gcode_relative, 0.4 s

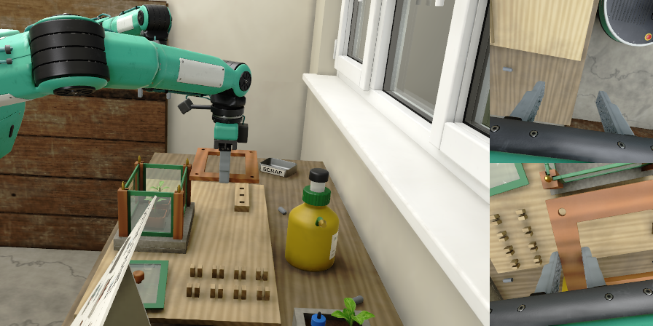R 664 -85 195, 0 0 -100, 1 100 0, 28. L 451 317 282, 0 0 -100, -100 1 0, 70. Base. Camera 668 -1088 567, 4 95 -32, 100 -2 6

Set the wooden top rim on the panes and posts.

T1 G91 G1 X-91.1 Y-5.8 Z9.1 A0.0 B0.0 C0.0 S1.4
T2 G91 G1 X-0.2 Y-0.3 Z0.2
